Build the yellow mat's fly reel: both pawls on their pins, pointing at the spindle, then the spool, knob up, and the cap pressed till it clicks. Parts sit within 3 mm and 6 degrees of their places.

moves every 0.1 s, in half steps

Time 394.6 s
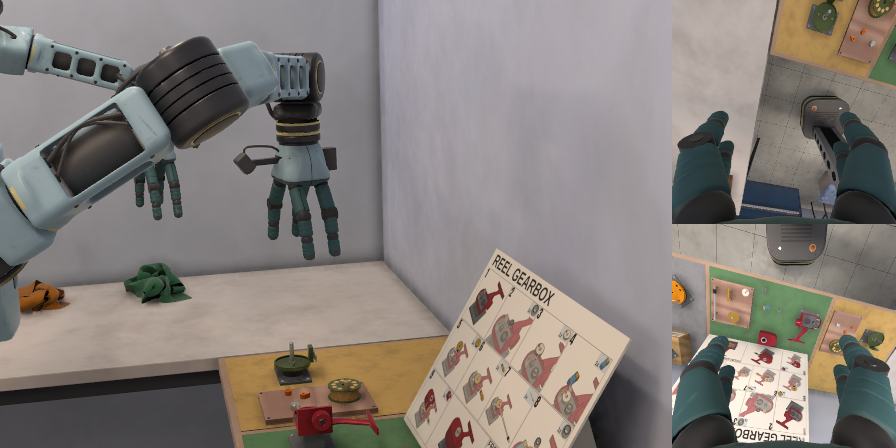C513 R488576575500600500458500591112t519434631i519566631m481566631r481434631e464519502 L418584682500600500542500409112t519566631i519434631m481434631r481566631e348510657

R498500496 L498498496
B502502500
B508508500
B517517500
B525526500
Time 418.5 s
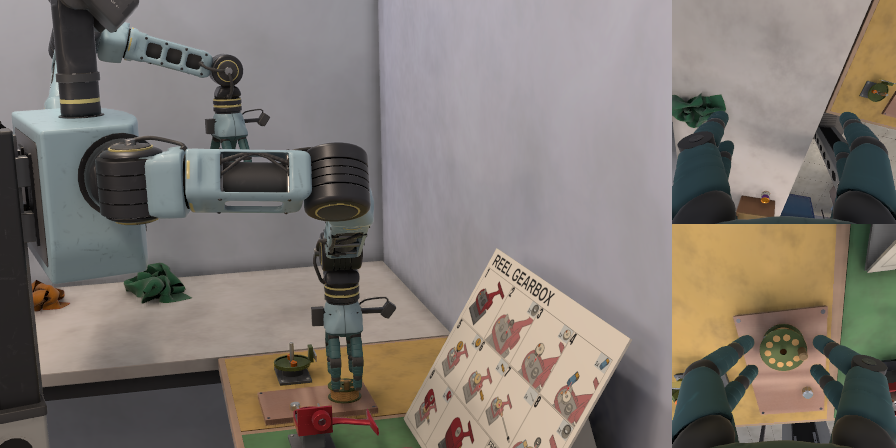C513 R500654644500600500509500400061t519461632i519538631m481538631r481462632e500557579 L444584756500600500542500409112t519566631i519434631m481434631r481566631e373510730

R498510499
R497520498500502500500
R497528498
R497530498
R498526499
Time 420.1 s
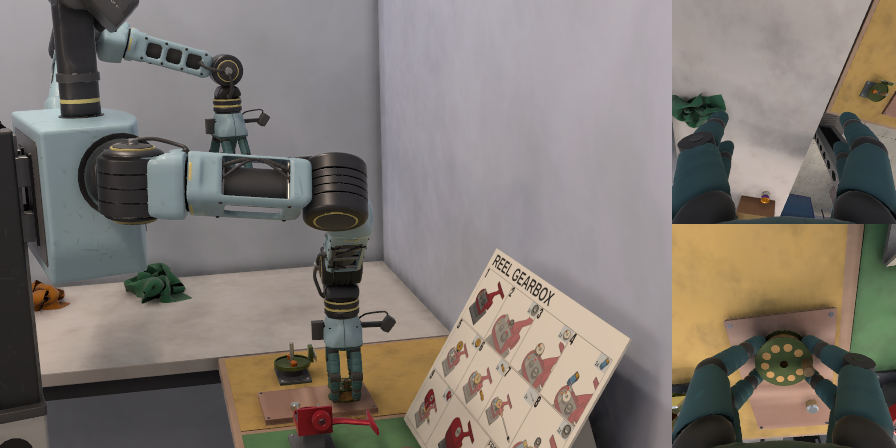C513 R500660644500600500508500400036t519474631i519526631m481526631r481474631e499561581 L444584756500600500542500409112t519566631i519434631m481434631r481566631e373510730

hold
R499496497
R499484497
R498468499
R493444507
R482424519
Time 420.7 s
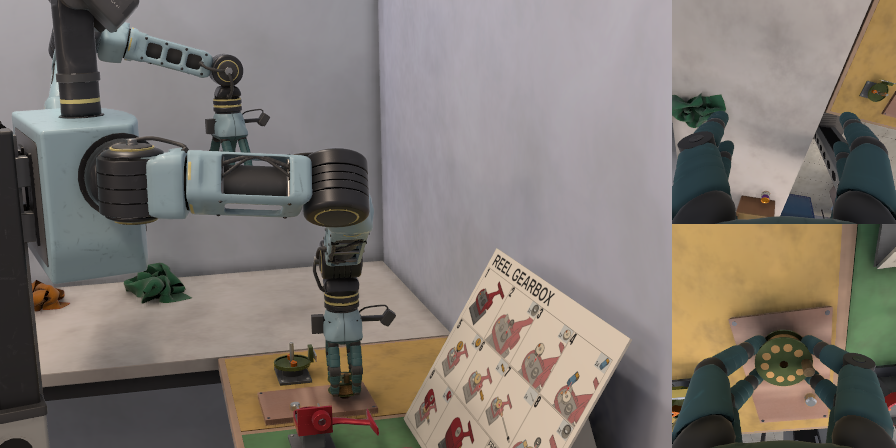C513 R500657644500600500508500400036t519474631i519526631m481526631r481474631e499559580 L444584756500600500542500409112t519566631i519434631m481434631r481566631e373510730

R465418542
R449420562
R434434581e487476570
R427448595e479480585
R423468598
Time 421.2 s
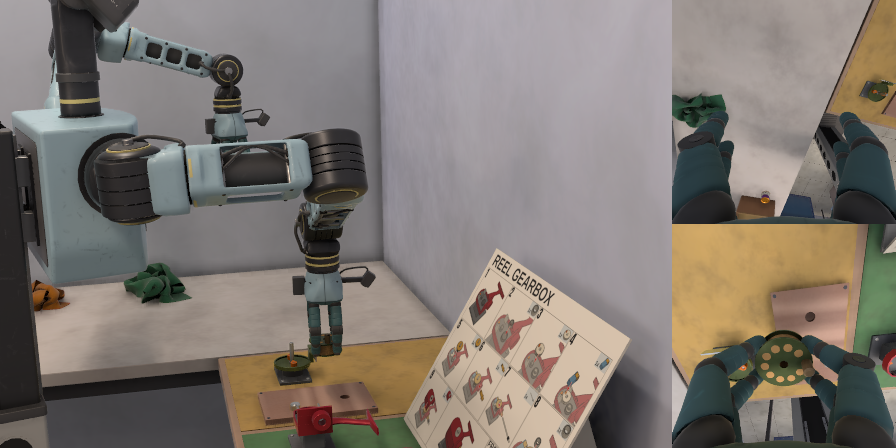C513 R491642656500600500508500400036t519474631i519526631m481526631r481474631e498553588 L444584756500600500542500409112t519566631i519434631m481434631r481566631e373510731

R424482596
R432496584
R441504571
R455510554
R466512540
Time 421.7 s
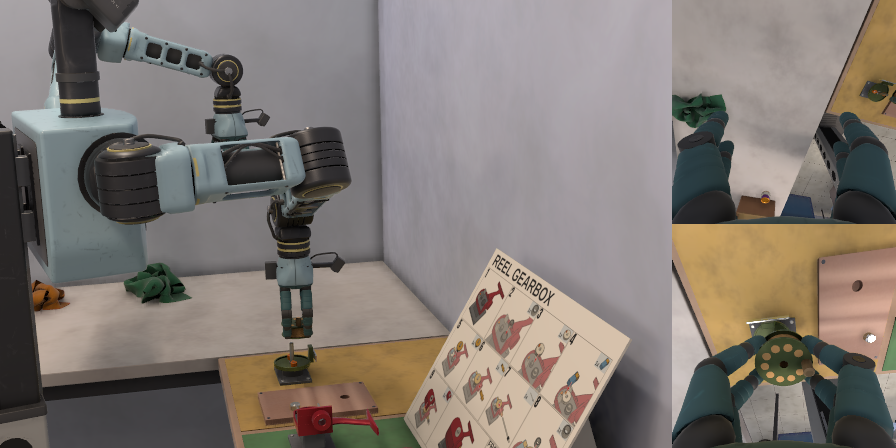C513 R478641673500600499508499400036t519474631i519526631m481526631r481474631e492555604 L444584756500600500542500409112t519566631i519434631m481434631r481566631e373510730

R480512523
R489510509
hold
R498502499
hold
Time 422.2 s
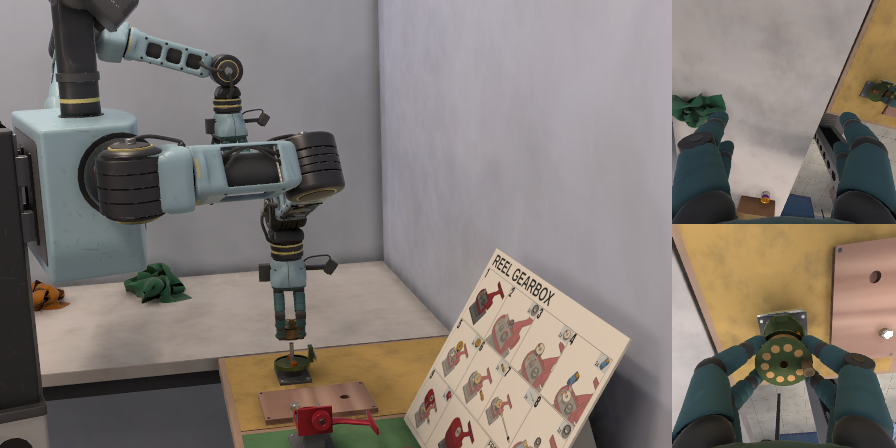C513 R476643676500600500508500400036t519474631i519526631m481526631r481474631e490556607 L444584756500600500542500409112t519566631i519434631m481434631r481566631e373510730

hold
hold
R499502497
R499506497
R499510497
R498516496
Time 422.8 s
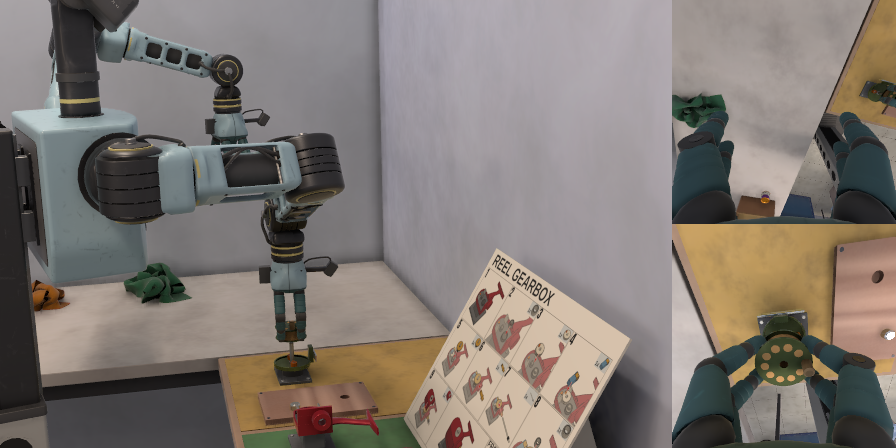C513 R476644676500600500508500400036t519474631i519526631m481526631r481474631e490557607 L444584756500600500542500409112t519566631i519434631m481434631r481566631e373510730

R498524496
R499532497
R499534497
R499536497
R498532499
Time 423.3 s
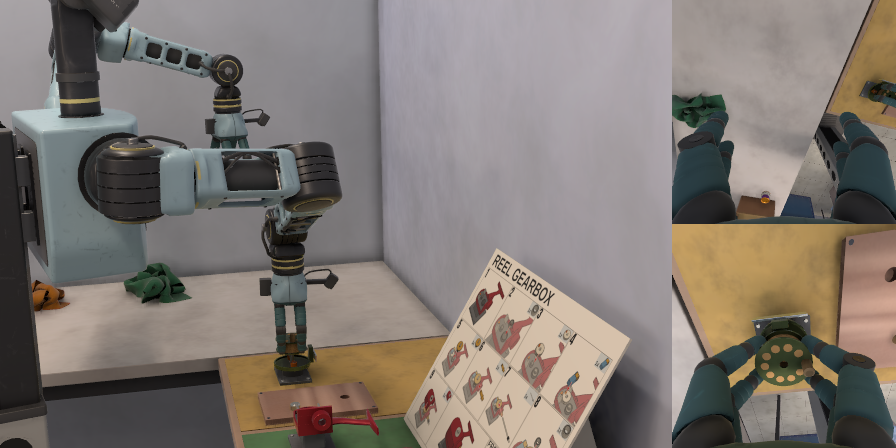C513 R476650676500600500508500400036t519474631i519526631m481526631r481474631e489561608 L444584756500600500542500409112t519566631i519434631m481434631r481566631e373510730

R498526499
R498520496
R499514497t500501500i500497499m500497499r500503499
Ri500499500m500499500r500501500
Rt500499500i500501500m500501500r500499500
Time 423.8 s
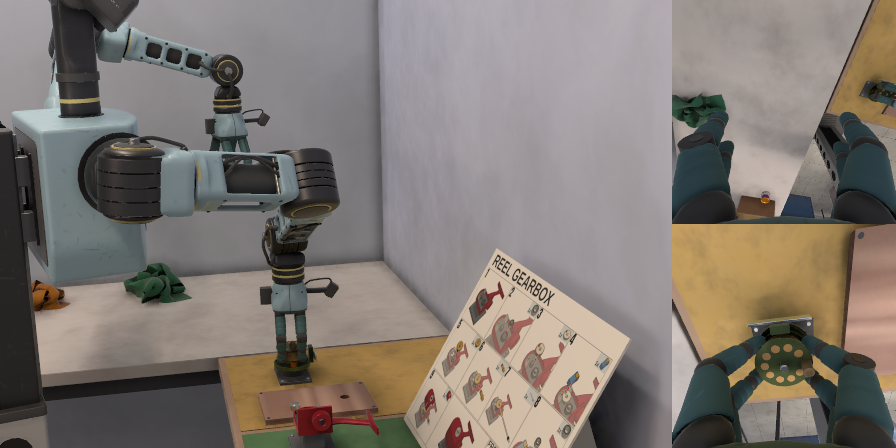C513 R476654676500600500508500400036t519474631i519526631m481526631r481474631e488563609 L444584756500600500542500409112t519566631i519434631m481434631r481566631e373510730

Rt500497500i500503500m500504500r500497500
Rt500494500i500505500m500506500r500495500
Rt500489500i500511500m500511500r500488500
Rt500491500r500490500
Rr500493500
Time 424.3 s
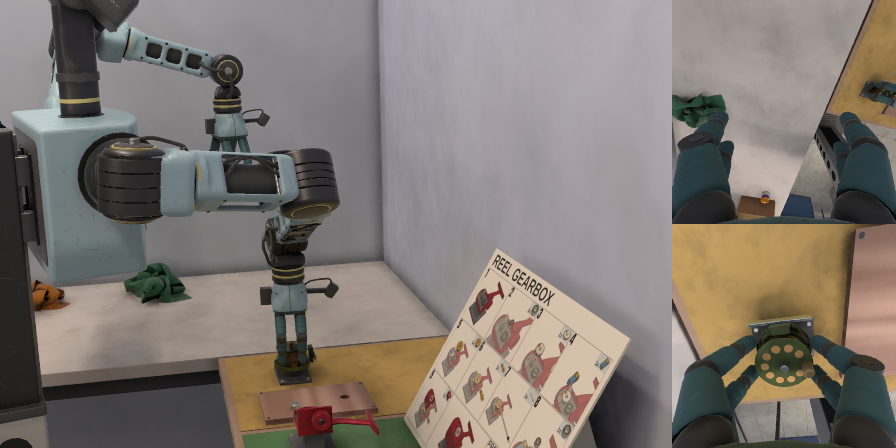C513 R476654676500600500508500400057t519463631i519536631m481536631r481463631e488563609 L444584756500600500542500409112t519566631i519434631m481434631r481566631e373510730

Ri500503500
Rr500499500
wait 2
R499488497
R499474497
R499456497
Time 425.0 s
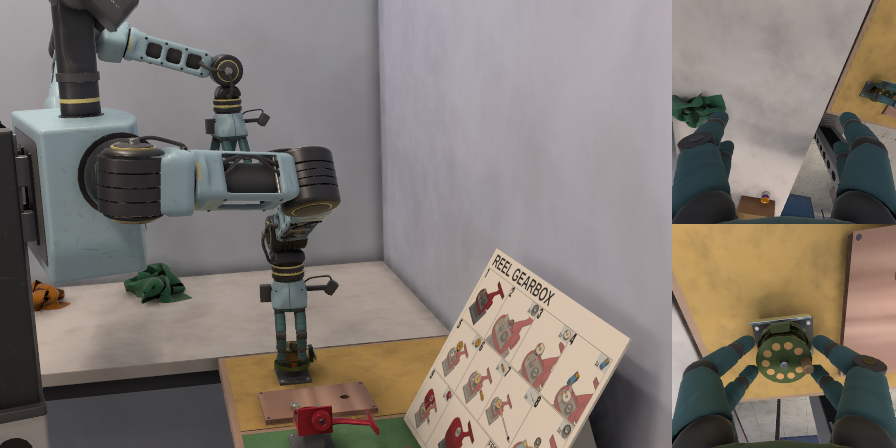C513 R476652676500600500508500400059t519462631i519538631m481538631r481462631e488562609 L444584756500600500542500409112t519566631i519434631m481434631r481566631e373510730

R498446496t500506500i500494500m500494500r500506500
R498448492500502500500t500512500i500488500m500488500r500512500
R498458484500506500500t500512500i500488500m500488500r500512500
R498474463500518500500t500512500i500488500m500488500r500512500
R499486440500530500500t500503499i500495499m500495499r500505499
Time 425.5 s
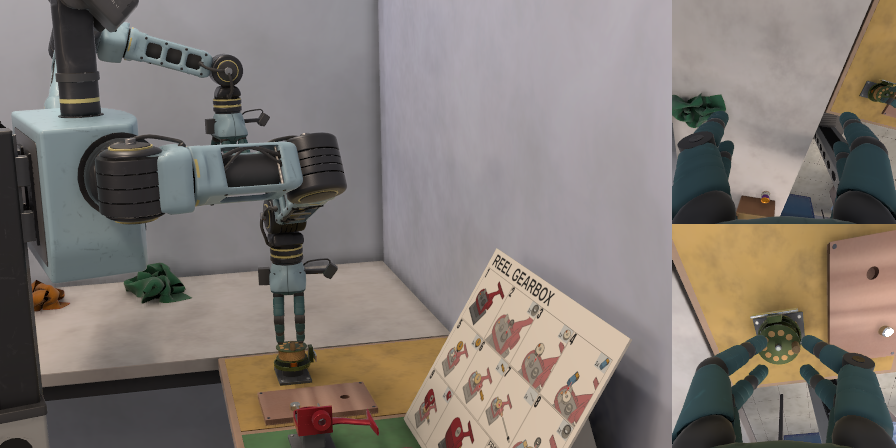C513 R476644674500600500505500400035t519475631i519526631m481526631r481474631e491557606 L444584756500600500542500409112t519566631i519434631m481434631r481566631e373510730

R498494417500544500500t500504499i500494498m500494498r500506498
R497498400499552502500t500501500i500498500m500498500r500503500
R497502390499558502500t500504500i500495499m500495499r500505499e531474422
R497508385499560502500e526476421
R499520386499560502500t500501500i500499500m500499500r500501500
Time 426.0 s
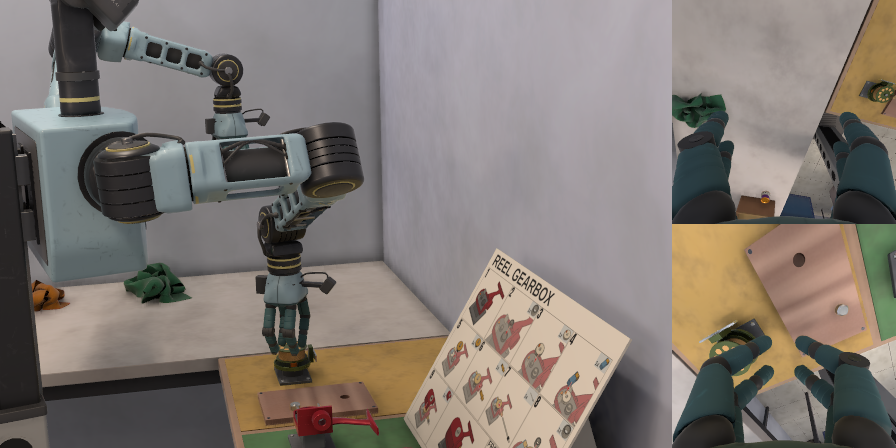C513 R476644654500600501468501405023t519480630i519519630m481519630r481481630e497552592 L444584755500600500542500409112t519566631i519434631m481434631r481566631e373510731

R497532392499556502500t500502500i500497500m500497500r500504500
R497544404499550502500t500499501i500501501m500502501r500498501
R498552417499542502500r500498501
R497550436500534500500i500502501m500502501
R498544453498524499500
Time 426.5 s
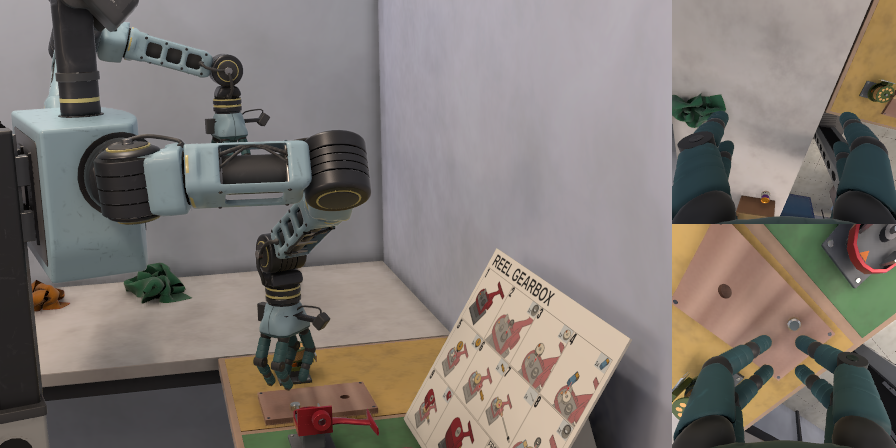C513 R476653638500600501441500419024t519480631i519520631m481520631r481480631e500553580 L444584755500600500542500409112t519566631i519434631m481434631r481566631e373510731

R498532470498514499500
R497522483
R498512492500504500500
hold
R499502497
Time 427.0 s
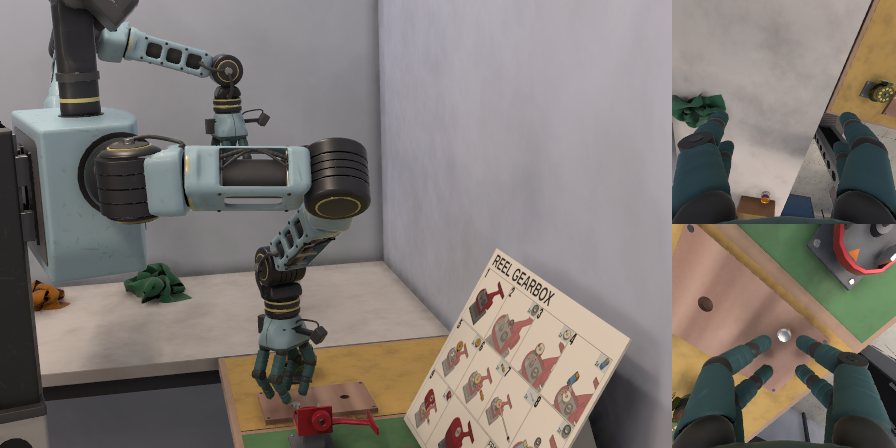C513 R476656635500600500437500422025t519480631i519520631m481521631r481480631e500556578 L444584756500600500542500409112t519566631i519434631m481434631r481566631e373510731

hold
hold
R499508497
R499514497
R499520497
R499520497e498524499
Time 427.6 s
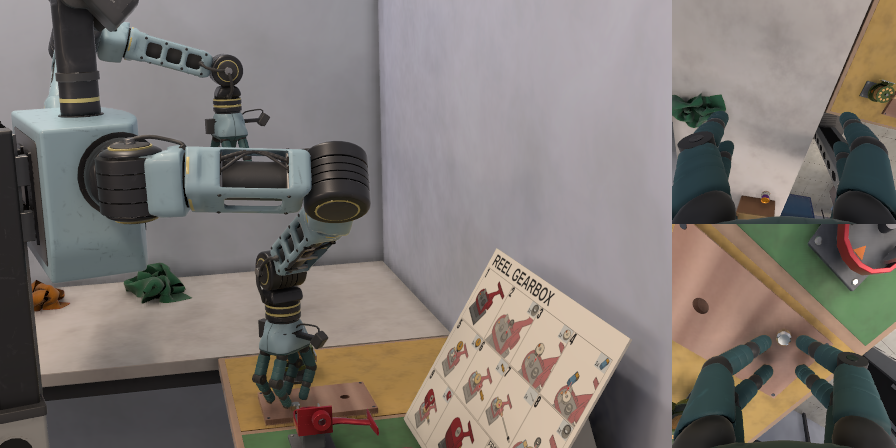C513 R476658635500600500437500422025t519480631i519520631m481521631r481480631e500557578 L444584756500600500542500409112t519566631i519434631m481434631r481566631e373510731

R499516497e499524494
R499512497e498526492
Re499516494
hold
hold
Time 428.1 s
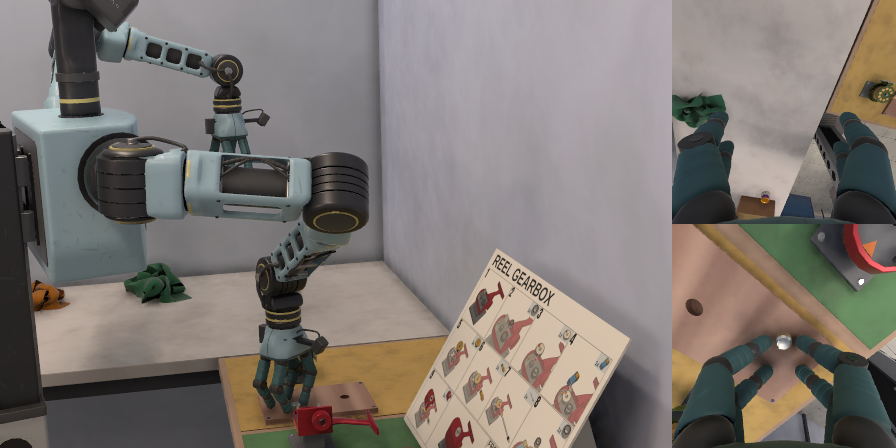C513 R476660635500600500437500422025t519480631i519520631m481521631r481480631e499561577 L444584756500600500542500409112t519566631i519434631m481434631r481566631e373510731

Rt500506500i500495500m500495500r500505500
hold
Rt500506500i500495500m500495500r500505500
Rt500502499i500498499m500498499r500502499
Rt500504498i500495498m500495498r500505498
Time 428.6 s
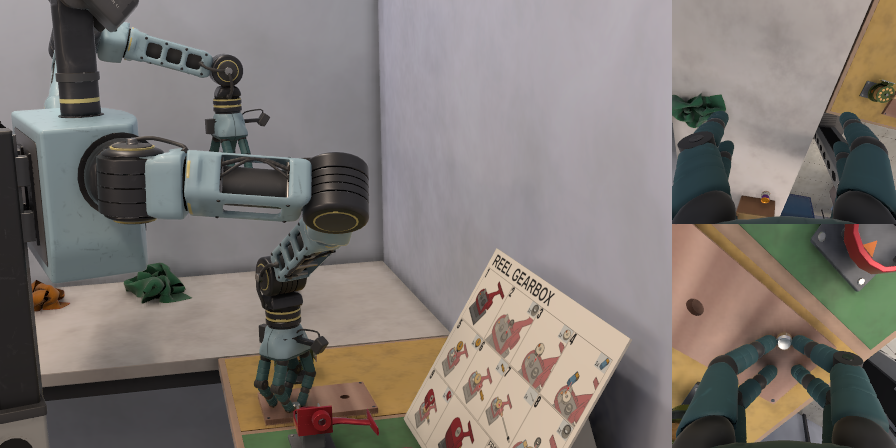C513 R476660635500600500437500422015t519485631i519516631m481516631r481484631e499561577 L444584756500600500542500409112t519566631i519434631m481434631r481566631e373510731

hold
Ri500495499m500496499r500504499
R498500499i500495499
R498498499500502500500
R497486508500504500500
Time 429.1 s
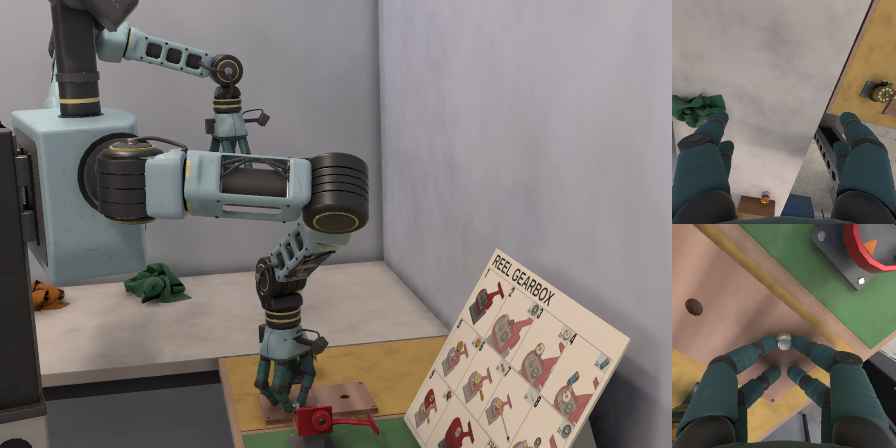C513 R476660635500600500437500423014t519486630i519516631m481511629r481489629e499561577 L444584756500600500542500409112t519566631i519434631m481434631r481566631e373510731

R498468521500510500500
R499442545500520500500
R499424567500530500500
R499416588500540500500
R497420602500546500500
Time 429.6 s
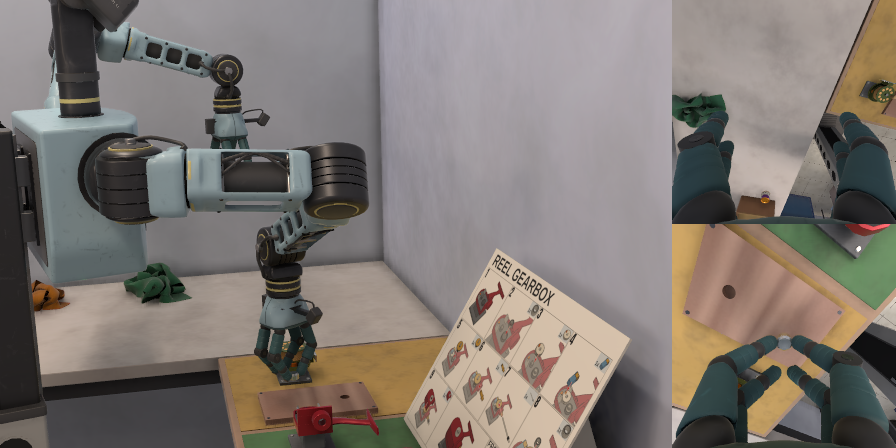C513 R476649646500600500425500434014t519486630i519515631m481511629r481489629e499558582 L444584755500600500542500409112t519566631i519434631m481434631r481566631e373510731

R496432608500548500500
R496448610502550501500
R496464610502550501500
R497480606502548501500
R495490598502544501500
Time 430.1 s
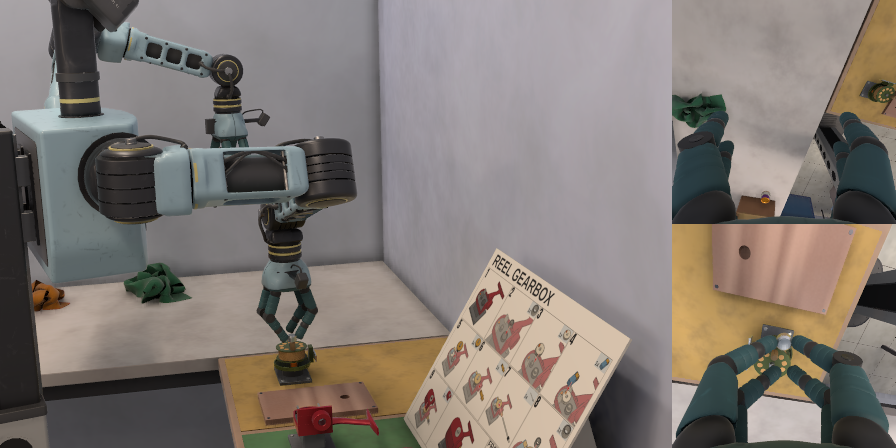C513 R476640668499600499407499462014t519486630i519515631m481511629r481489629e495557597 L444584756500600500542500409112t519566631i519434631m481434631r481566631e373510730

R497498584501538498500
R498508568501532498500
R498516549501524498500
R499522533503516499500
R499524516
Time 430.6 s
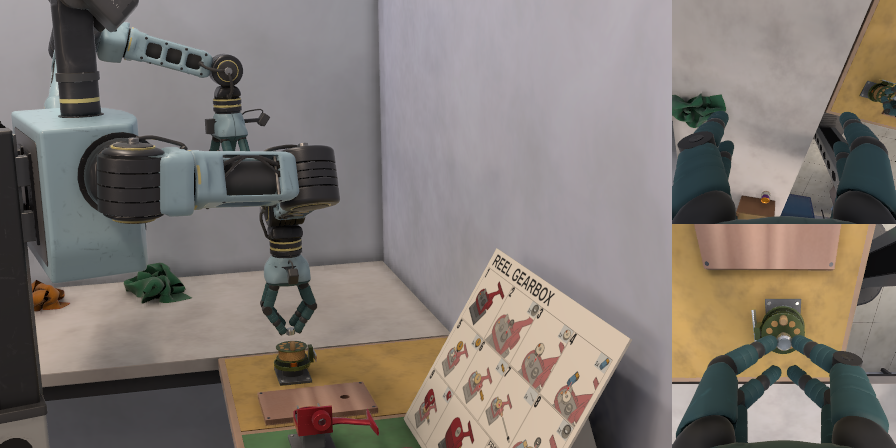C513 R475642680499600499402499480014t519486630i519515631m481511629r481489629e489561609 L444584756500600500542500409112t519566631i519434631m481434631r481566631e373510730

R498520506
R500514500t500502500i500494498
hold
hold
hold
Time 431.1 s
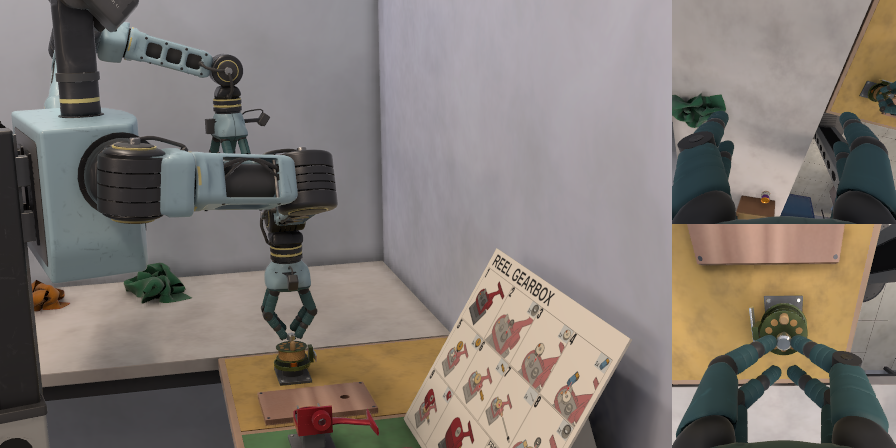C513 R475645681500600500402500481014t519485631i519515631m481511629r481489629e488563610 L444584756500600500542500409112t519566631i519434631m481434631r481566631e373510730

hold
R498504496
R499508494
R499510494
R499510497
R499510497
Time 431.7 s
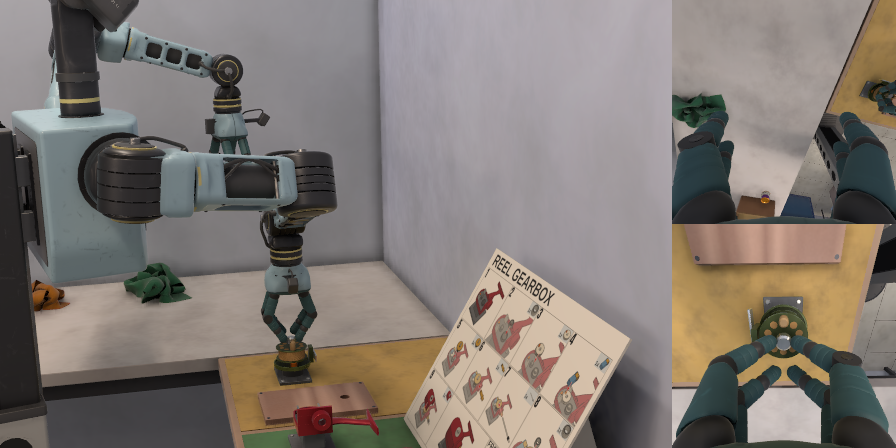C513 R475646680500600500402500481014t519485631i519515631m481511629r481489629e488564610 L444584756500600500542500409112t519566631i519434631m481434631r481566631e373510730

R499510497i500496499
R499508497t500501500i500499500
Rt500499500i500501500m500501500r500499500
Rt500497500i500503500m500504500r500496500
Rt500496500i500504500m500505500r500495500
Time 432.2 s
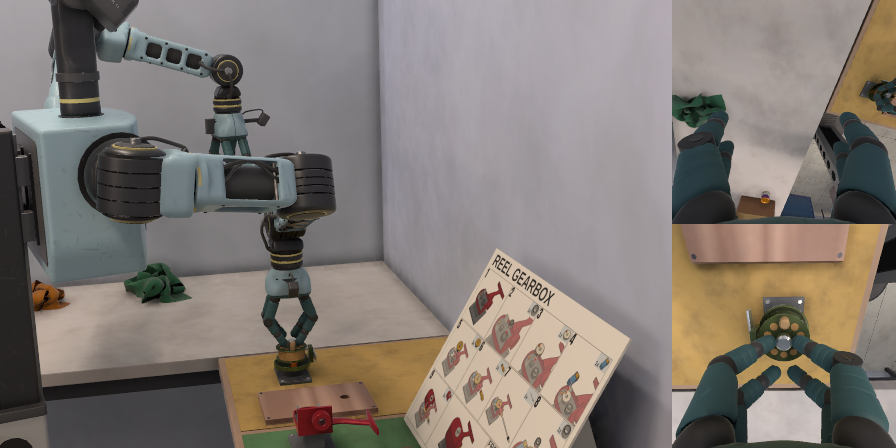C513 R475648681500600500402500481016t519484631i519516631m481512629r481488629e487565610 L444584756500600500542500409112t519566631i519434631m481434631r481566631e373510730

hold
Rt500498500m500503501r500496501
Rm500502501
Rm500502501
Rm500502501r500498501
Rm500502501
hold
Rm500502500r500499500
Rr500499500
Rm500501500r500499500
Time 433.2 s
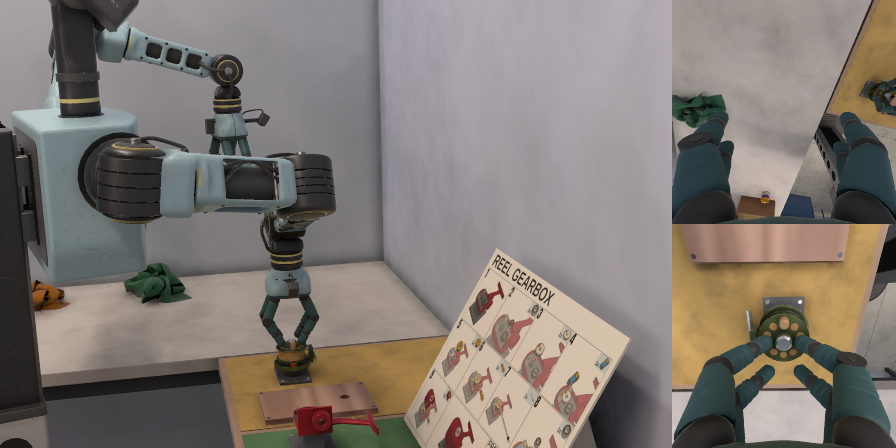C513 R475648681500600500402500481023t519480631i519519631m481519631r481481631e487565610 L444584756500600500542500409112t519566631i519434631m481434631r481566631e373510730

hold
R499490497
R499480497t500506500i500495500m500495500r500504500
R498474499
R498474499t500506500i500495500r500504500
R498482499t500506500i500495500m500495500r500504500
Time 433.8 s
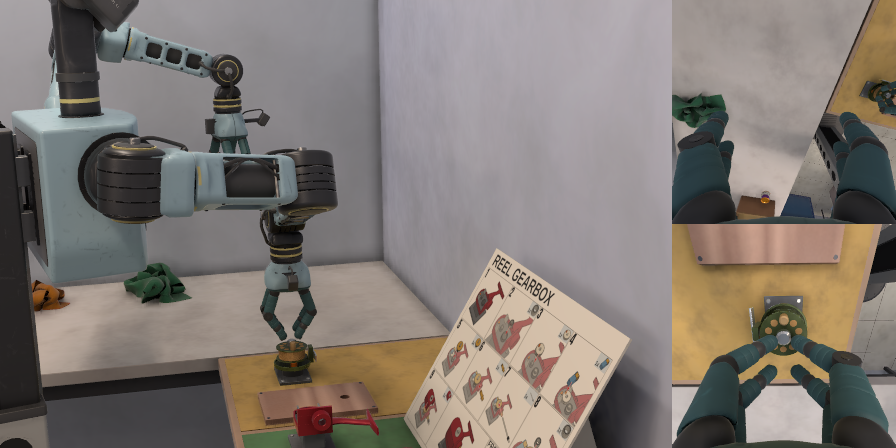C513 R475645681500600500402500481012t519487631i519515631m481515631r481485631e488563610 L444584756500600500542500409112t519566631i519434631m481434631r481566631e373510730

Rt500506500i500495500m500495500r500504500
Rt500506500i500495500r500504500
Rt500506500i500495500m500495500r500504500
R499502497i500495500m500495500r500504500
R499504497i500495500m500495500r500504500
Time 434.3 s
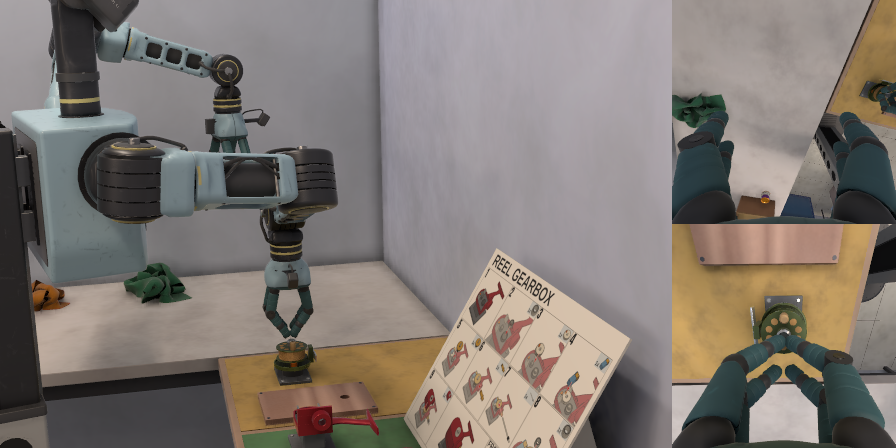C513 R475644681500600500402500481000t519494632i519509631m481509631r481490631e488562610 L444584756500600500542500409112t519566631i519434631m481434631r481566631e373510730

R499506497m500495500r500504500
R499508497i500496499m500497500r500504500
R497510498t500504498i500495498m500497499r500503499
R497512498i500493497m500496498r500504498
R497514498t500509497i500489495m500491496r500508496
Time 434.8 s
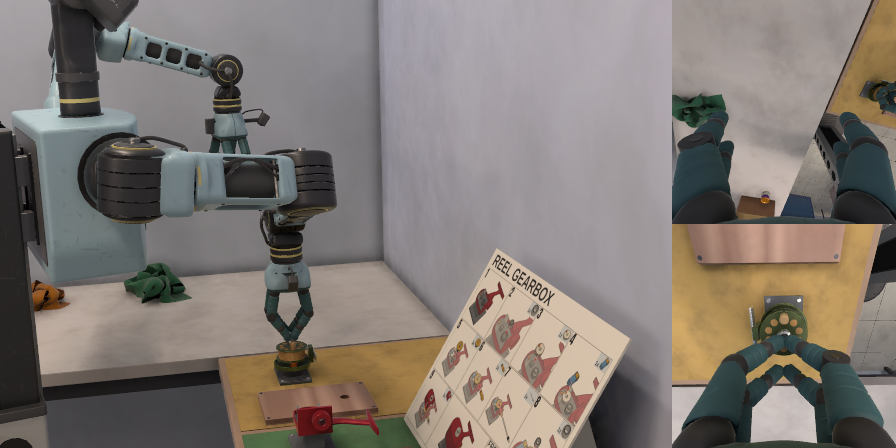C513 R475645681500600500402500481000t519494632i519507632m481506631r481492631e488563610 L444584756500600500542500409112t519566631i519434631m481434631r481566631e373510730

R498518496m500492496
R498522496
R498524496
R498528496
R498532496
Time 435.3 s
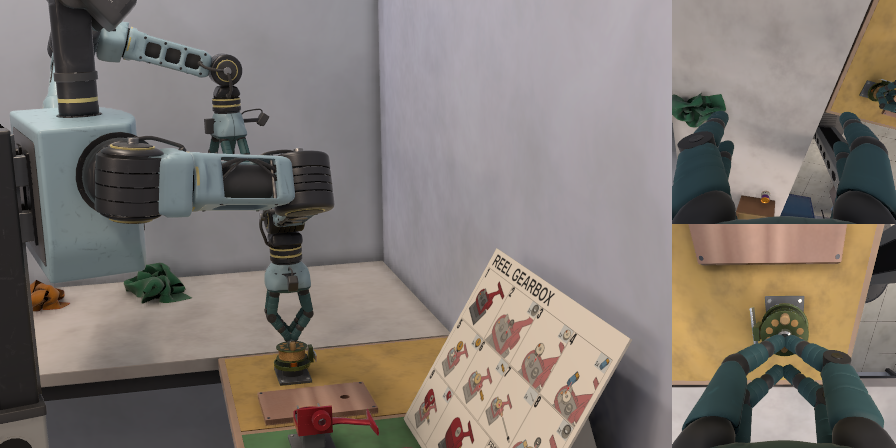C513 R475646681501600499402500481000t519494632i519508632m481505631r481493631e487564611 L443584755500600500542500409112t519566631i519434631m481434631r481566631e374510731

hold
hold
hold
R496526495
R496518495t500508497
R496502495t500504498i500493497m500497498r500504498
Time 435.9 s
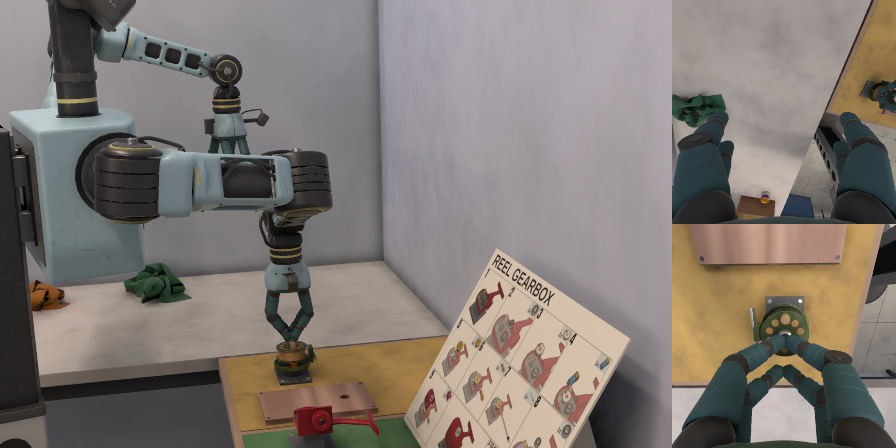C513 R476646681501600499402501481000t519495632i519508631m481505631r481493631e487564611 L443584755500600500542500409112t519566631i519434631m481434631r481566631e374510731

R496484492t500499499i500498499m500502500r500500499
R497466476t500483499i500514499m500517500r500485500
R501446452t500492500i500506501m500508501r500493501e533454455
R502438410t500486500i500514500m500515500r500486501e548444421
R506438376t500480500i500521500m500521500r500479500
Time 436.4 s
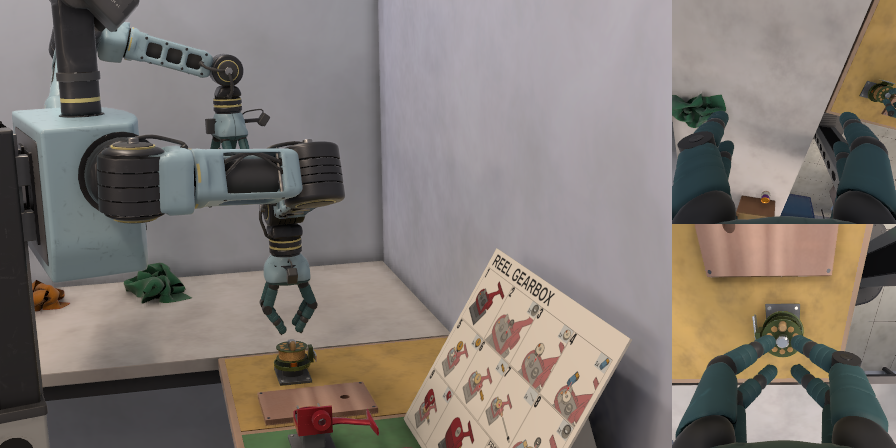C513 R475641677500600500402500481015t519484631i519515631m481515631r481485631e491558605 L444584756500600500542500409112t519566631i519434631m481434631r481566631e373509731

R507446363t500472500i500529500m500529500r500471500
R507454370
R504466397i500514499m500514499
R501476426
R498486456
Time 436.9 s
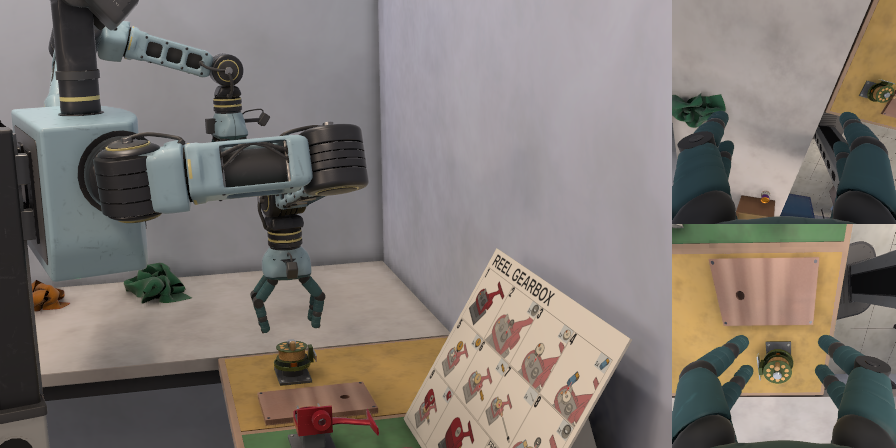C513 R477631653500600501402500481073t519455631i519544631m481545631r481456631e499550584 L444584755500600500542500409112t519566631i519434631m481434631r481566631e374509731

hold
hold
hold
hold
hold
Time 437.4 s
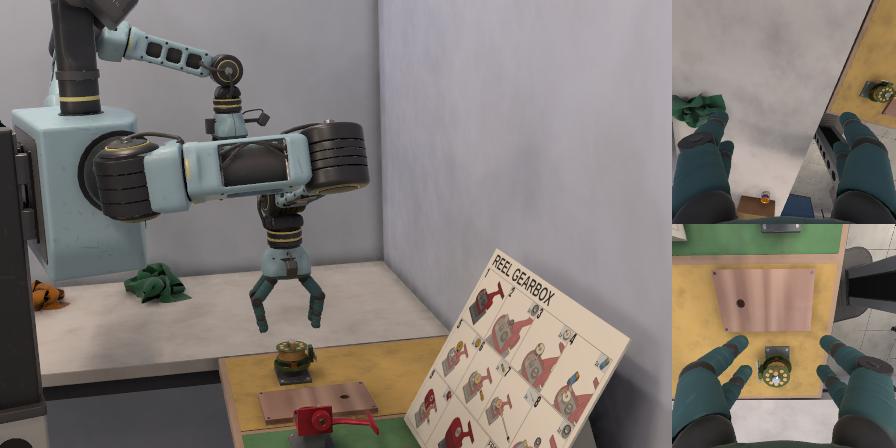C513 R477630651500600500402500481074t519455631i519545631m481545631r481455631e499550582 L444584756500600500542500409112t519566631i519434631m481434631r481566631e374509731

hold
hold
hold
hold
hold
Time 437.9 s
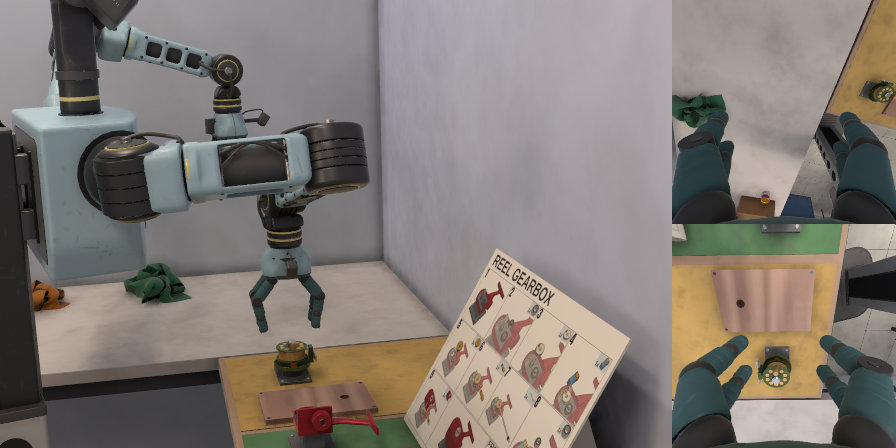C513 R477630651500600500402500481074t519455631i519545631m481545631r481455631e499550582 L444584756500600500542500409112t519566631i519434631m481434631r481566631e374509731

done
